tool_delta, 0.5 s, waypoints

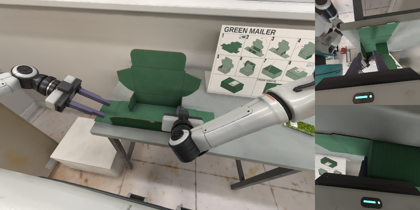R 100 439 344, 13 52 84, -99 0 15, 3. L -206 390 308, 86 50 -12, 14 -1 99, 46. Base. Head 12 50. Camera 464, 0 77 64, 100 0 0

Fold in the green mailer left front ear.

R500500500500500500498 L512435540500500501500 B500500500
